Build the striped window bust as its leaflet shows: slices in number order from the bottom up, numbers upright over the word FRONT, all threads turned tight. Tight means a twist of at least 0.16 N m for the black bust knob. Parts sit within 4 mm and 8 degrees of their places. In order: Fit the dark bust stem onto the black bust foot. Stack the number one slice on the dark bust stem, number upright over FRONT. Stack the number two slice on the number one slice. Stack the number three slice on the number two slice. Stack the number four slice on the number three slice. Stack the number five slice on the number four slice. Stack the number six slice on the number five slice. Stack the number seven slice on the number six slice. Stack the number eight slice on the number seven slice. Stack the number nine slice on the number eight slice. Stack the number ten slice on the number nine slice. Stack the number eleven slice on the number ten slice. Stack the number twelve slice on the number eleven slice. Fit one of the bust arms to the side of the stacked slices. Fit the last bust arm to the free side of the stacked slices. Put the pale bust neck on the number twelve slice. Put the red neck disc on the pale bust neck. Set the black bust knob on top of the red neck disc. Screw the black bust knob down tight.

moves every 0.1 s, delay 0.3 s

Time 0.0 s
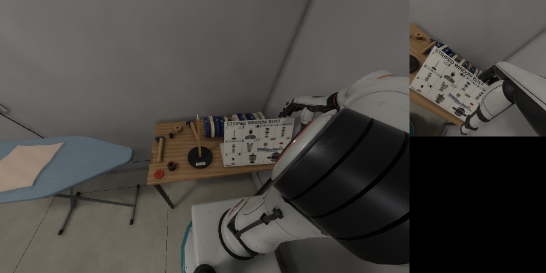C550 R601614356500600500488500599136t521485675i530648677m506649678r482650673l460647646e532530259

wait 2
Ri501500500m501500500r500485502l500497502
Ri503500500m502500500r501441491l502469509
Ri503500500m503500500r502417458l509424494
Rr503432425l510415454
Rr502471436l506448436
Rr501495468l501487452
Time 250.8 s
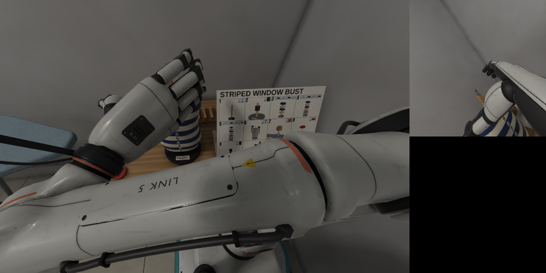C550 R466540323476514596590466527136t522456655i530676656m506677657r482678652l457673624e555533264

Ri500499501
Rt500505506i500493508m500496504r500498501
Rt503513512i500485514m500487511r500492508l501496505
Rt500523517i500478517m500483515r500487512l502487513
Rt499521513i500479513m500480514r500474517l501484515
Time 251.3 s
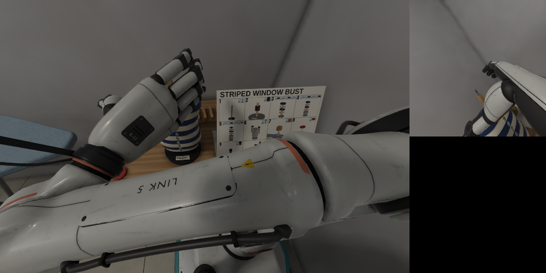C550 R466540323476513596590465527136t522457655i530676657m506677657r482678652l457673624e555533264

Rt502513507m500489508r500482512l501481515
Rt500506502m500490505r500488507
Rl501493505
Rr500498501l501497502
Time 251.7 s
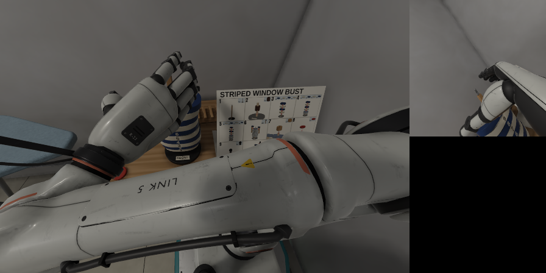C550 R466539323476513596590465527136t522481674i530652676m506656674r482657668l459659638e555533264

Rt499500500
hold
hold
hold
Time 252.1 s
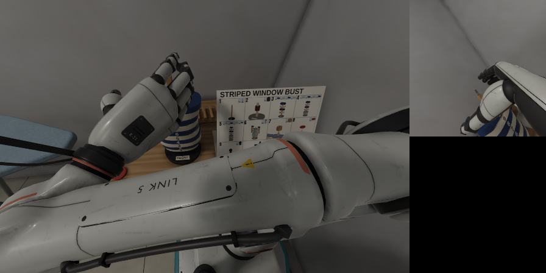C550 R466540323476513596590465527136t522485675i530649677m506650677r482650672l460648645e555533264

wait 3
R501496500e501497500
R501490500e501491500
R501483500e501484500
R501477501e502480500
R501473501e502480500
R501478500e501481500
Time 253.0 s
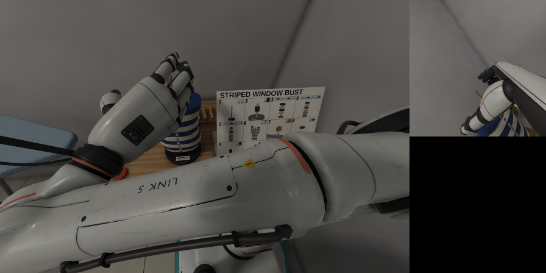C550 R466539322476513596590465527136t521484675i530649677m506650678r482650672l460648646e555533264

R501481500e501481500
R501482500e501480500
R501480500e501480500
R501480500e501480500
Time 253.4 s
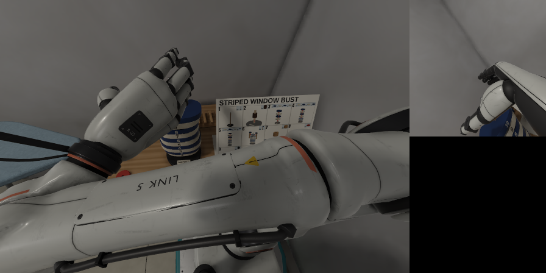C550 R466537323476513596590466527136t521484675i530649677m506650678r482650672l460648646e555533264

R501480501e501480500
R501481501e501480500
R501483500e500480500
R501490500e500483500
